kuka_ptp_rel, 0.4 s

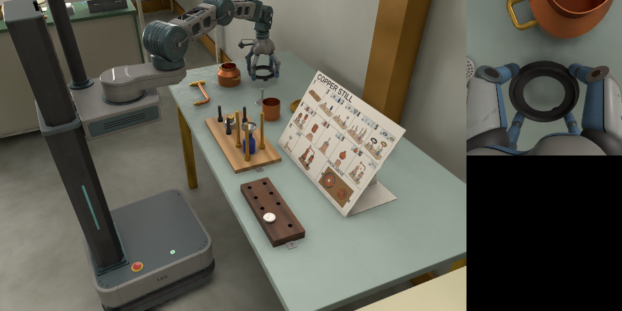R joints 11 -34 76 38 1 66 -4, 720 185 776, 1 -1 -100, 89 46 0, 126, tips 0 -72 157, 72 0 158, 0 73 158, -73 0 158. Torso joints 578. Base. Camera -124 -1236 1534, 34 72 -60, 89 -46 -4

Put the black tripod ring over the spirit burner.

PTP_REL {A1 22.76, A2 -24.85, A3 -15.04, A4 20.87, A5 -0.23, A6 -6.15, A7 6.06}
GRIP(110.7)
